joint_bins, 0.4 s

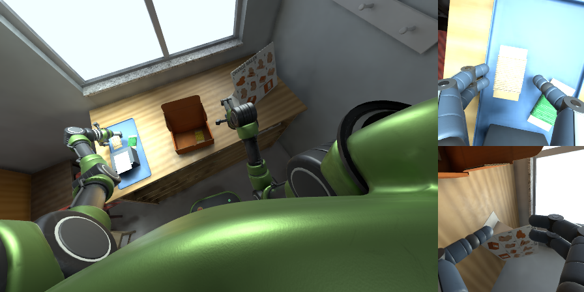R joints -5 -6 135 -1 -106 2, 535 -183 1050, 89 5 -45, 45 3 89, 48, tips 0 -33 129, 12 32 131, -12 32 131. L joints 32 38 44 42 -79 60, 674 494 829, 30 14 -94, 28 -96 -5, 66, tips 0 43 146, 12 -41 146, -12 -41 146. Torso joints 662. Base. Camera 91 -16 1645, 39 -12 -91, -29 -96 0

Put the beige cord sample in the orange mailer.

128 128 128 128 128 128 96 128 128 128 128 128 128 128 128 128 126 132 111 130 139 120 133 128 128 128 128 128 128 128 128 128 128 128 128 128
